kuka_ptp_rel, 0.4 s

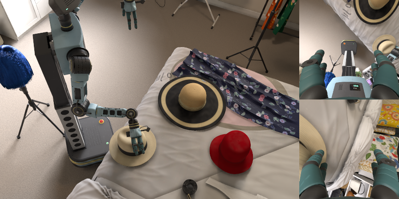R joints -17 12 29 104 -36 -76 76, 275 -622 999, -7 -83 -55, -5 -55 84, 112, tips 18 -66 131, 19 66 131, -19 66 131, -19 -65 131. L joints 142 8 -109 74 -38 97 -30, 412 -2 1438, 0 0 -100, 0 -100 0, 112, tips 19 66 131, 19 -66 131, -19 -66 131, -19 66 131. Torso joints 899. Camera 71 -1253 2389, 22 56 -80, 95 -32 4

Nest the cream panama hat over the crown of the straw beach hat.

R: PTP_REL {A1 0.04, A2 -0.09, A3 -0.08, A4 0.00, A5 -0.12, A6 -0.02, A7 0.05}
R: SET_ring({ring_x 0.0, ring_y -1.5, ring_z -0.8})
